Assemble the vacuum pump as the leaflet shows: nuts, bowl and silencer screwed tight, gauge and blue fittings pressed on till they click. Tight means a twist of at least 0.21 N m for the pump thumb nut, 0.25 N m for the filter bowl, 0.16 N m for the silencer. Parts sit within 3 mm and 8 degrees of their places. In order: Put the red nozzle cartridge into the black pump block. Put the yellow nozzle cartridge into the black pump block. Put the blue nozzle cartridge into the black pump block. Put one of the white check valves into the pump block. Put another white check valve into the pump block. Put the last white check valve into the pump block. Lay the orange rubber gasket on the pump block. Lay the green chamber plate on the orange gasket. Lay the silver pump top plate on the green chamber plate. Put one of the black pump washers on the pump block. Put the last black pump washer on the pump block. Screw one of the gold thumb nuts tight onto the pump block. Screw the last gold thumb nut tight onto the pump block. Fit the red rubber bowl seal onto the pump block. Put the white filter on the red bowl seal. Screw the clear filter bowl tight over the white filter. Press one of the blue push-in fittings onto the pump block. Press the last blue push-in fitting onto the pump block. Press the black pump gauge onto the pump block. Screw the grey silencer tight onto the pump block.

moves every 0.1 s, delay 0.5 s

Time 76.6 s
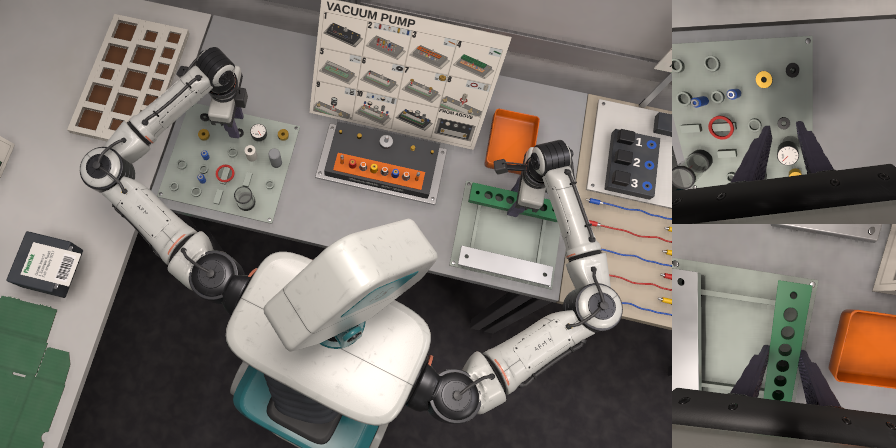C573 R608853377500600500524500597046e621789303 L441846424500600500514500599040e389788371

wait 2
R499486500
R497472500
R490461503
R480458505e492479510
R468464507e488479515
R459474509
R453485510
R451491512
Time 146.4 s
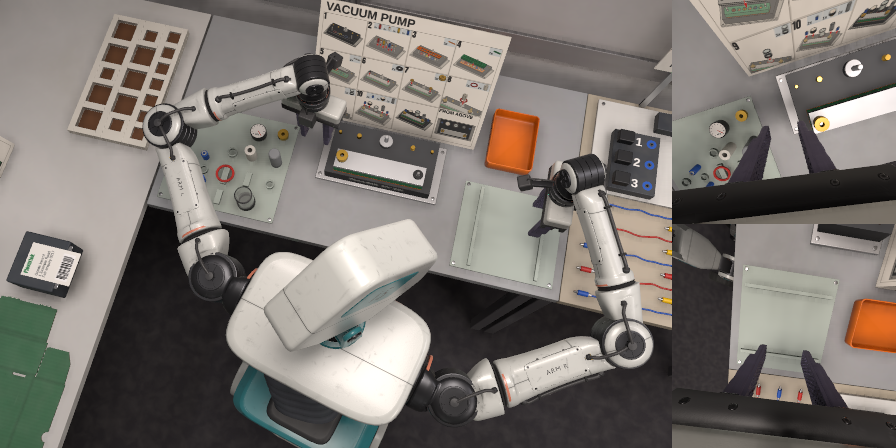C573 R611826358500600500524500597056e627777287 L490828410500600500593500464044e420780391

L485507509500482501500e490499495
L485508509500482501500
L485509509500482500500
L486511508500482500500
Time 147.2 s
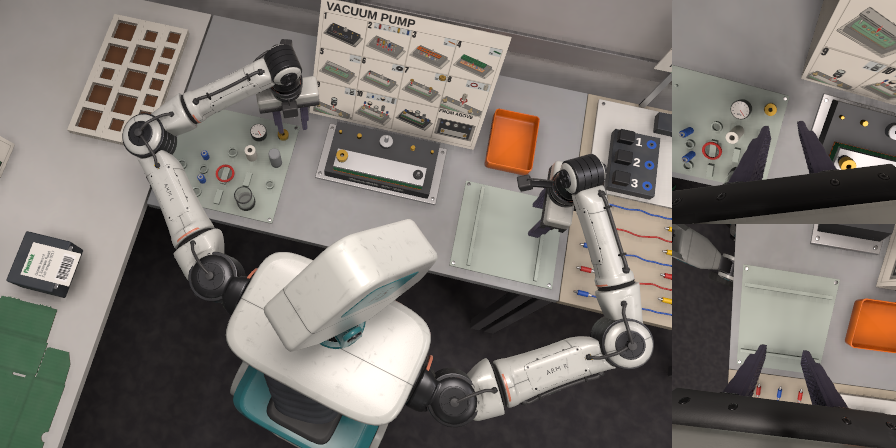C573 R611827358500600500524500597056e627777287 L475834418500600500598500520044e410782387

L497517502500485500500
L498510501500491500500
hold
L500500500
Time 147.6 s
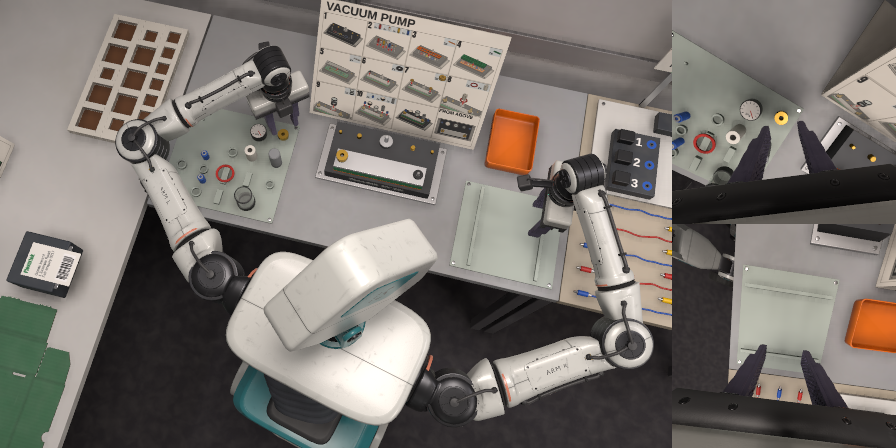C573 R611826358500600500524500597056e627777287 L470840421500600500589500546044e406785385

hold
L500501500
L500509500
L500517500
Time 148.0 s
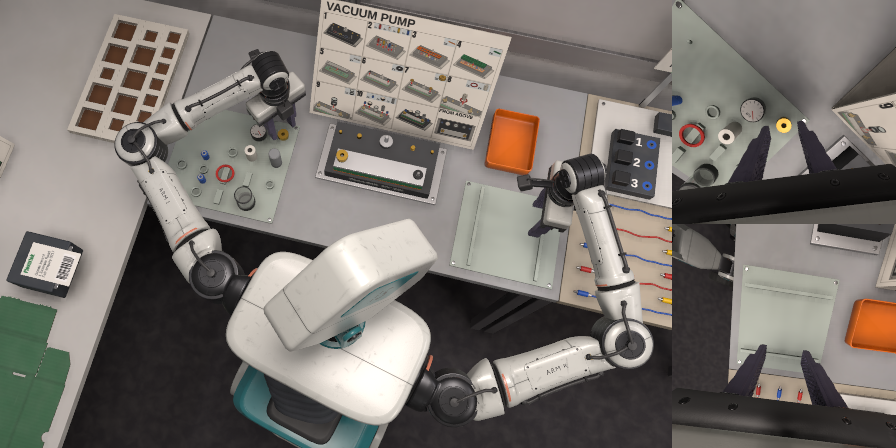C573 R611826358500600500524500597056e627777287 L469846422500600500579500562044e405787384

L500519500
L500516499
L500509500
L500503500
hold
L500500500500500500460
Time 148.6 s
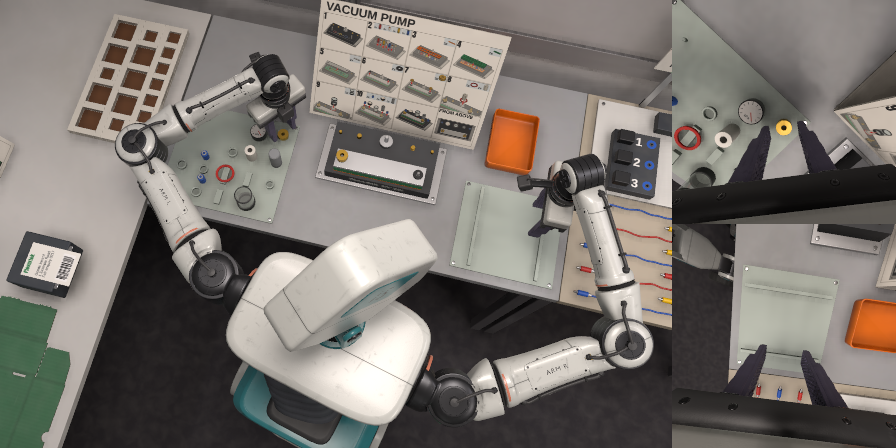C573 R611826358500600500524500597056e627777287 L469850422500600500579500561044e405789384

L500500500500500500460
L500500500500500500460
hold
L500500500500500500462
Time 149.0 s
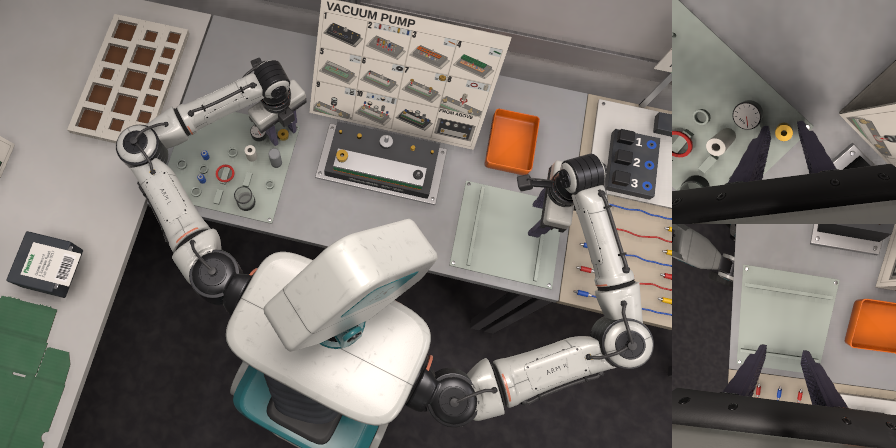C573 R611826358500600500524500597056e627777287 L469854422500600500579500561044e404790384

hold
hold
hold
hold
hold
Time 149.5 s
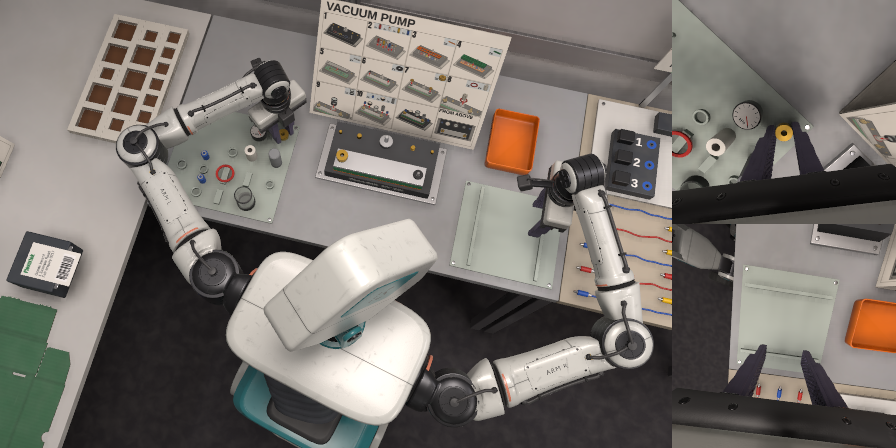C573 R611826358500600500524500597056e627777287 L469854422500600500579500561027e404790384

L501487500500498500500e501493500
L502473499500495500500e502489501
L507462497500491500500e506486503
L513459494500487500500
L524462491500485501500
L534470487499485501500
L540480484499485500500
L543488483500485500500
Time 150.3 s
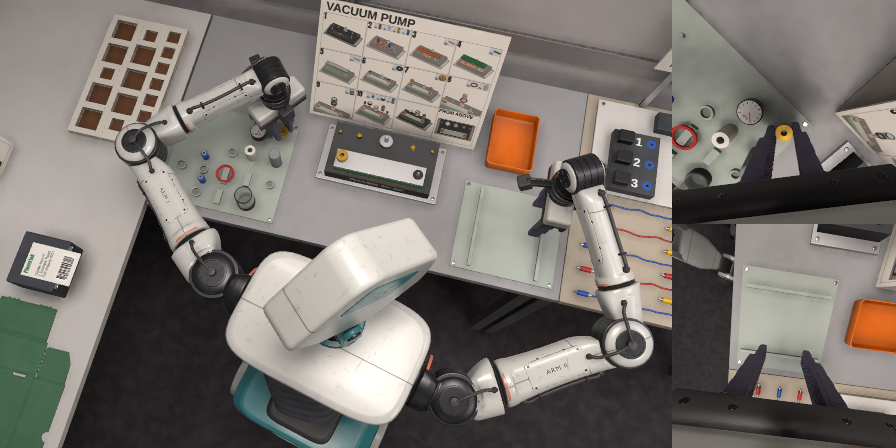C573 R611826358500600500524500597056e627777287 L469848422500600500577500564026e405787384

L545493482500485500500
L546495482500484499500e535490509
L546495482500484499500
L546495482500485499500
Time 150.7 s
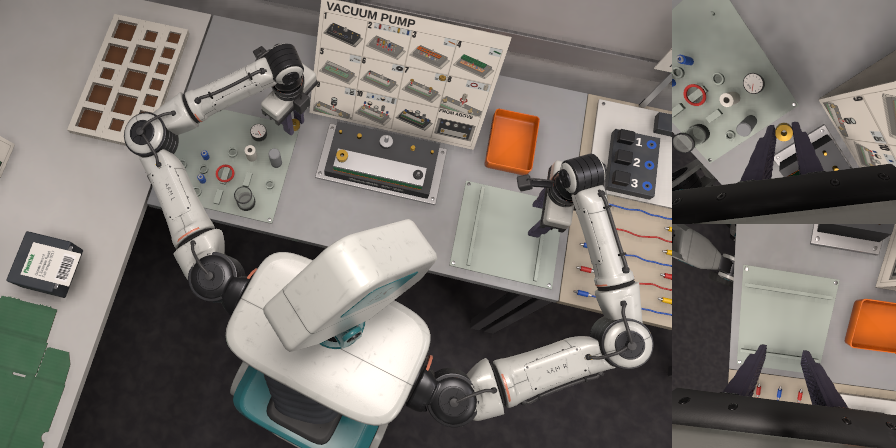C573 R611826358500600500524500597056e627778287 L479832418500600500561500579026e413782388

L546495482500485500500
L546495482500484500500
L546495482500484499500e541491498
L545495482500485499500e540490495
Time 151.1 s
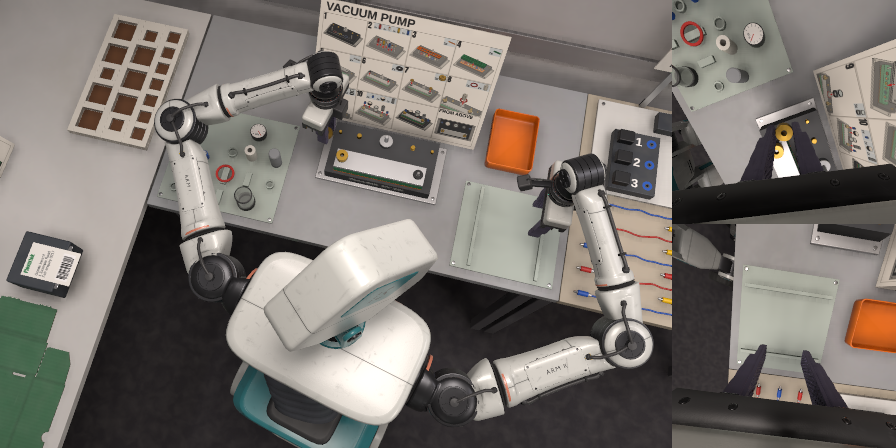C573 R611826358500600500524500597056e627777287 L499829410499600500541500591026e428778393

L545496482501485499500e542491492
L545498482501485499500
L541503483500486500500
L535509486500488499500
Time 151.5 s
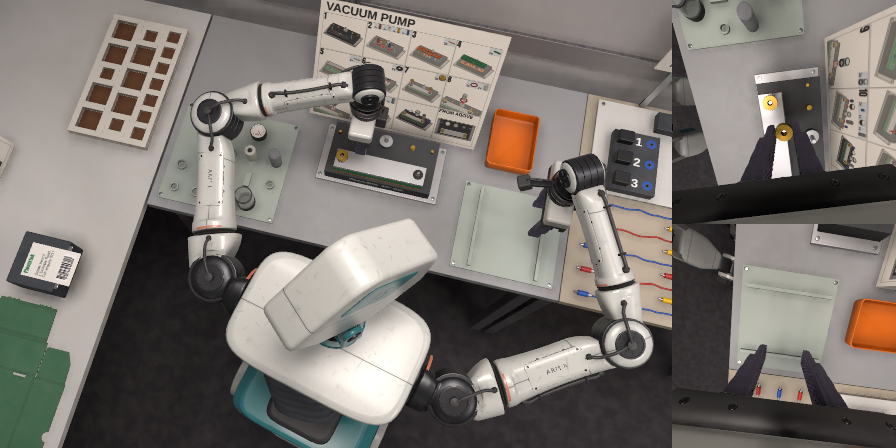C573 R611827358500600500524500597056e627777287 L519826402499600500518501598026e447775394

L522516492500492499500
L508518497500496499500
L501512499500498499500
L500503500
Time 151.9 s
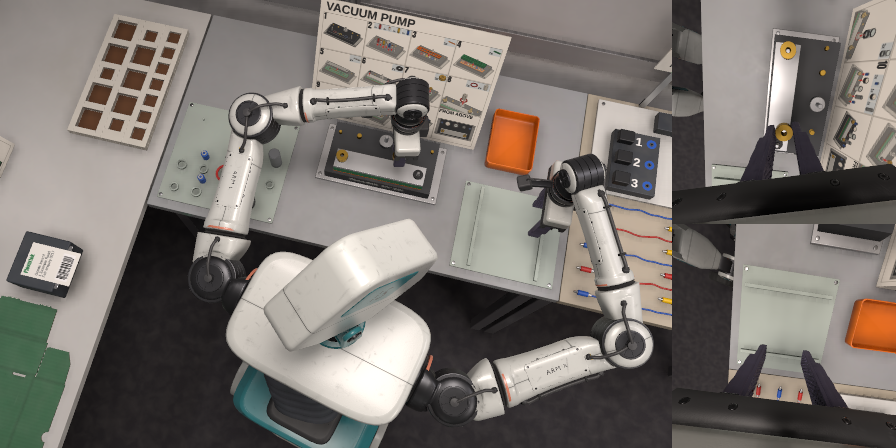C573 R611827358500600500524500597056e627777287 L539825394499600500495500600026e466771391

hold
hold
L500506500
L500511500
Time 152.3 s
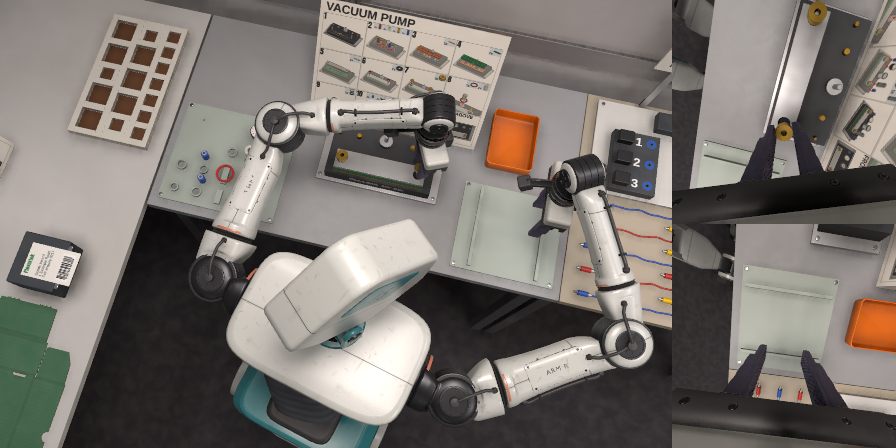C573 R611827358500600500524500597056e627777287 L549831390500600500482500598026e475774388

L499511500
L499508500
L500505500
hold
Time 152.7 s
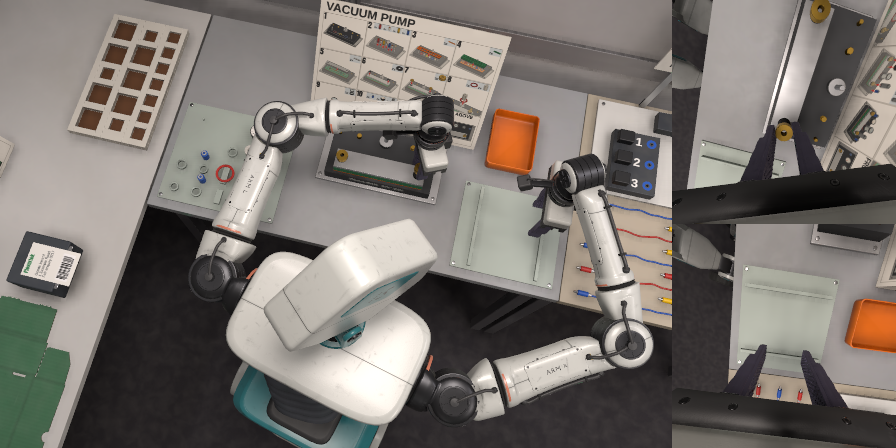C573 R611826358500600500524500597056e627777287 L550832390500600500481500598026e475774389

hold
L500501501500522500500e501499500
L500501501500544500500
L500501500500552500500
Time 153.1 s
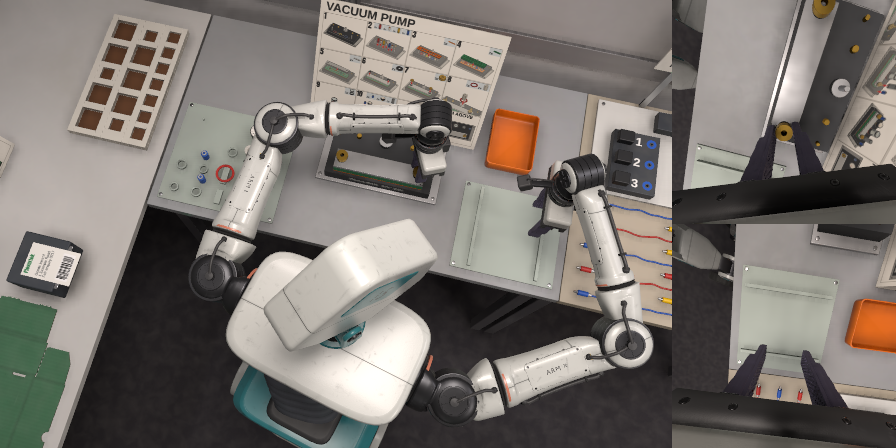C573 R611826358500600500524500597056e627777287 L549836390500600500481500598027e474777389

L500501500500552500500e501502500
L500501500500552500500
L500501500500552500500
L500501500500552500500e501502500
L500501500500552500500
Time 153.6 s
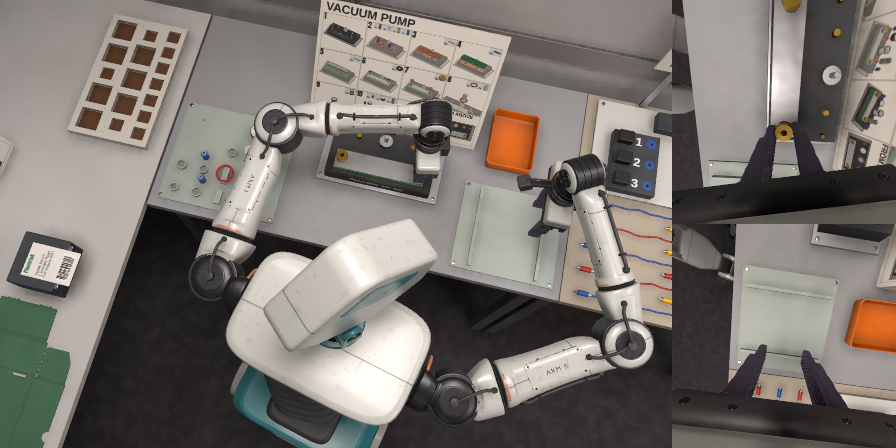C573 R611826358500600500524500597056e627777287 L549836390500600500514500599026e475777389

L500501500500552500500
L500501500500552500500e501501500
L500501500500552500500
L500501500500552500500
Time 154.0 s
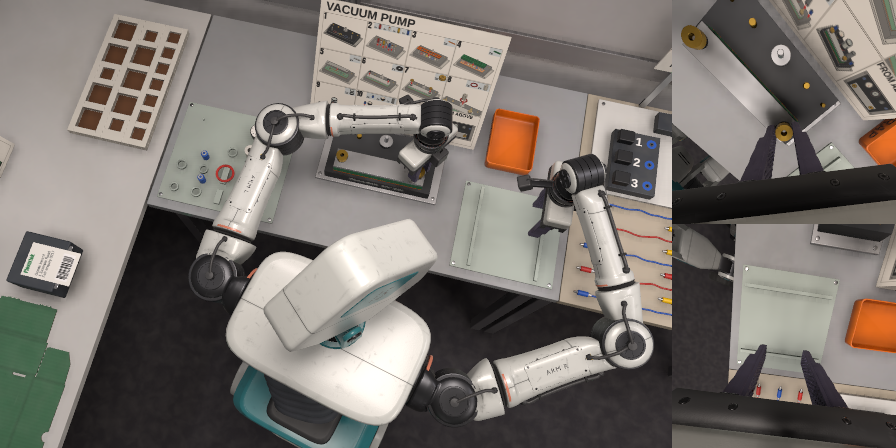C573 R611827358500600500524500597056e627777287 L549836390500600500580500560026e475778389

L500501500500553500500
L500501500500553500500e498500500
L499501500500552500500
L499501500500548500510
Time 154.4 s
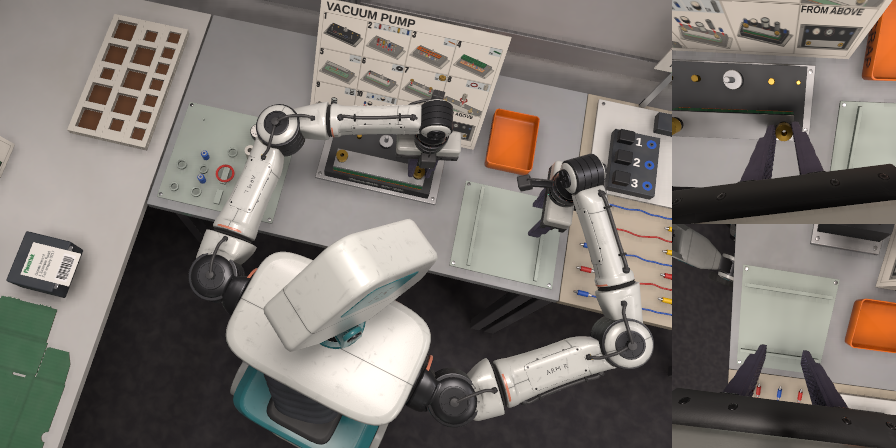C573 R611826358500600500524500597056e627777287 L550836390500600500599500485026e475779389

L499501500500530500509
hold
hold
L501500500500500499500
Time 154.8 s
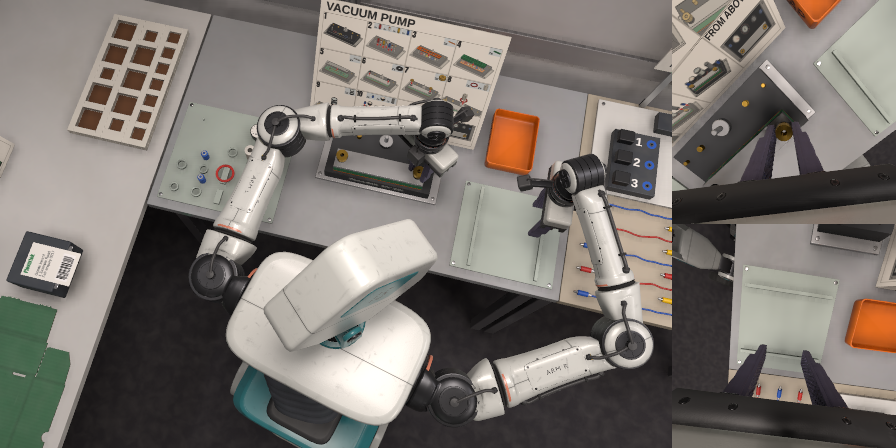C573 R611827358500600500524500597056e627777287 L550836390500600500558500418026e475780389

hold
L500500500500500500500
hold
hold
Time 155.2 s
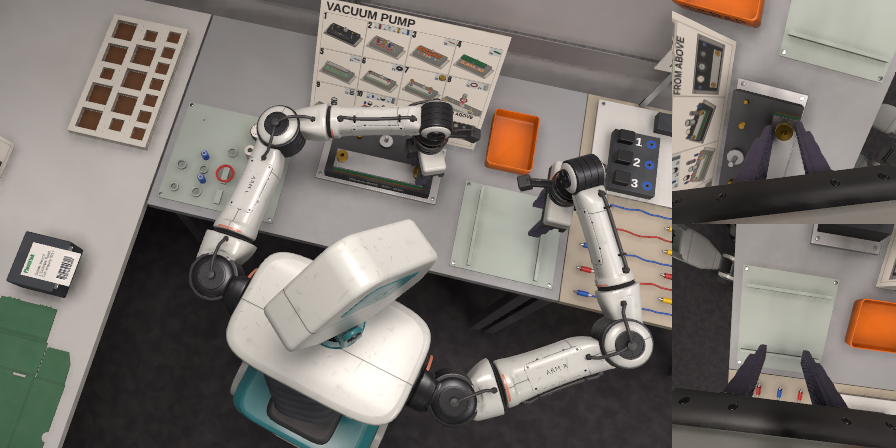C573 R611826358500600500524500597056e627778287 L549837390500600500515500401035e475781390

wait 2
L500500500500477500500
L500500500500454500500e499497500
L500500500500446500500
L500499500500445500500
L500500500500445500500e499497500
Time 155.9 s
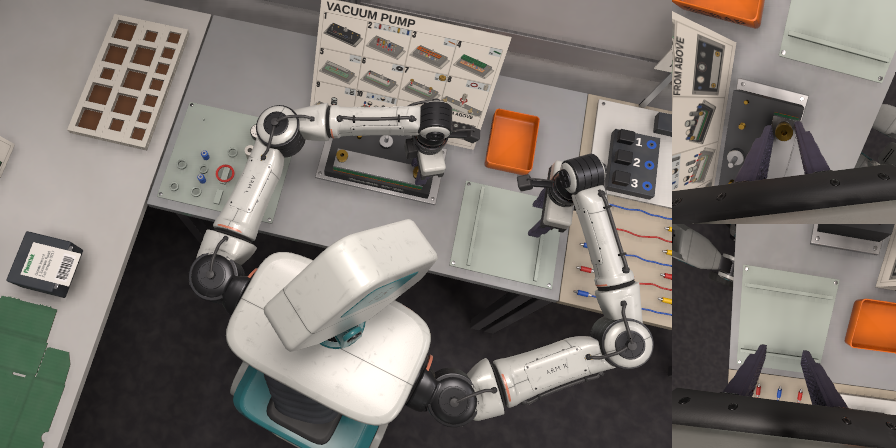C573 R611826358500600500524500597056e627778287 L549837390500600500515500401035e475781390

L500500500500445500500
L500500501500445500500
L500501501500445500500e501496499
L500500500500445500500
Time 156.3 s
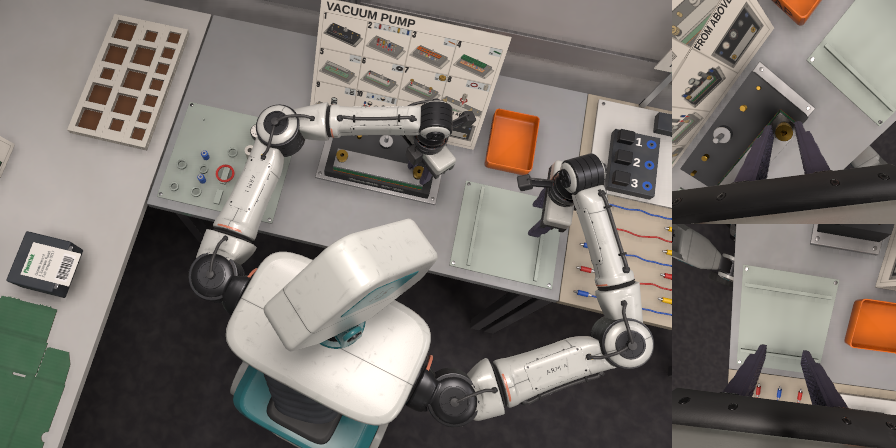C573 R611826358500600500524500597056e627777287 L549837390500600500564500424035e475780390

L500499499500445500500
L499500500500446500500
L500500500500446500500e501495499
L500500500500445500500
